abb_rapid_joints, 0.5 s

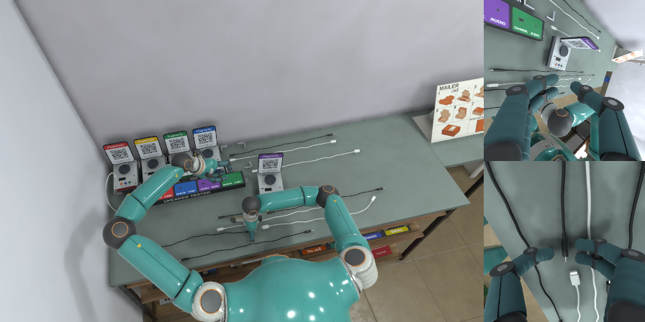R joints 87 29 -71 102 -107 92 -83, 403 18 9, 0 -1 -100, 99 -14 0, 28, tips 0 -22 130, 12 22 131, -12 22 131. L joints 124 75 -93 100 -46 49 -39, 538 85 296, 18 -66 -73, 12 -72 68, 18, tips 0 18 145, 12 -17 147, -12 -17 147. Torso joints 438. Base. Camera -212 183 1388, 58 -12 -80, -22 -97 -1
T_ROB_R: MoveAbsJ [87.3,29.2,-71.0,101.8,-107.4,91.7,-82.7], vmax, fine, tool0;
T_ROB_R: g_MoveTo 27.7;
T_ROB_R: Set_thumb [0.0,-22.5,129.5];
T_ROB_R: Set_index [11.5,22.4,130.5];
T_ROB_R: Set_middle [-11.5,22.3,130.9];
T_ROB_L: MoveAbsJ [124.1,74.6,-93.0,99.6,-45.6,49.1,-39.3], vmax, fine, tool0;
T_ROB_L: g_MoveTo 17.7;
T_ROB_L: Set_thumb [0.0,17.9,145.3];
T_ROB_L: Set_index [11.5,-16.8,146.6];
T_ROB_L: Set_middle [-11.5,-17.0,147.0];
Set_torso [438.0];
Set_base [0.0,0.0,0.0];

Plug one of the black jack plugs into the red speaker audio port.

T_ROB_R: MoveAbsJ [86.2,28.8,-72.1,100.9,-108.9,90.4,-83.1], vmax, fine, tool0;
T_ROB_R: g_MoveTo 20.5;
T_ROB_R: Set_thumb [0.0,-19.3,127.6];
T_ROB_R: Set_index [11.5,16.9,128.8];
T_ROB_R: Set_middle [-11.5,16.5,129.0];
T_ROB_L: MoveAbsJ [124.0,74.6,-92.9,99.5,-45.5,49.1,-39.4], vmax, fine, tool0;
T_ROB_L: g_MoveTo 17.8;
T_ROB_L: Set_thumb [0.0,18.5,145.5];
T_ROB_L: Set_index [11.5,-17.4,147.0];
T_ROB_L: Set_middle [-11.5,-17.1,147.1];
